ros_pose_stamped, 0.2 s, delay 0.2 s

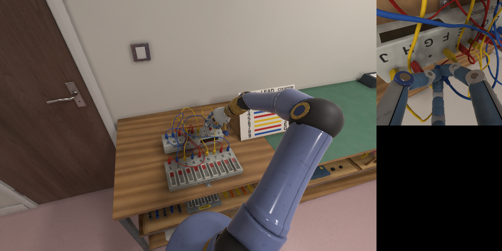R 599 -127 913, 41 46 -79, 45 65 61, 2, tips 0 -4 142, 11 3 145, -11 4 145. Base. Head -15 44. Camera 20 130 1509, 70 -19 -69, -26 -97 0
pose: {position: {x: 0.5993, y: -0.1273, z: 0.9134}, orientation: {x: 0.293, y: 0.899, z: 0.298, w: 0.132}}
gripper: {position: 0.0020}
thumb: {thumb_x: 0.0000, thumb_y: -0.0036, thumb_z: 0.1420}
index: {index_x: 0.0112, index_y: 0.0032, index_z: 0.1455}
middle: {middle_x: -0.0111, middle_y: 0.0038, middle_z: 0.1452}
base: {forward: 0.0000, left: 0.0000, turn_left: 0.000}
head: {pan: -0.263, tilt: 0.765}

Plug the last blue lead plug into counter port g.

pose: {position: {x: 0.5994, y: -0.1273, z: 0.9131}, orientation: {x: 0.293, y: 0.899, z: 0.297, w: 0.131}}
gripper: {position: 0.0157}
thumb: {thumb_x: 0.0000, thumb_y: -0.0010, thumb_z: 0.1409}
index: {index_x: -0.0228, index_y: -0.0049, index_z: 0.1204}
middle: {middle_x: 0.0219, middle_y: -0.0052, middle_z: 0.1202}
base: {forward: -0.0001, left: -0.0002, turn_left: 0.000}
